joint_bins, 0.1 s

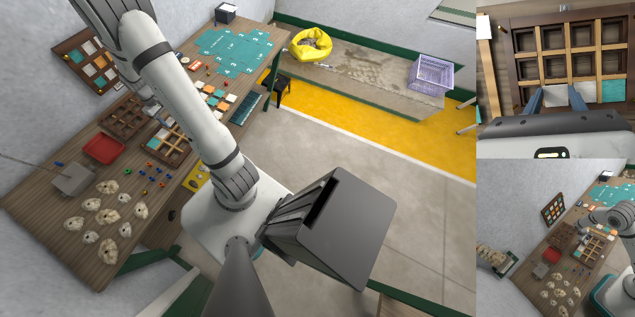R joints 5 34 109 -7 49 -9, 516 -61 868, -22 -8 -97, -18 98 -4, 49. Torso joints 477. Base. Camera -38 104 1486, 26 -32 -91, -77 -63 0

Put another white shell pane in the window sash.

128 129 128 128 127 128 100 128 128 128 128
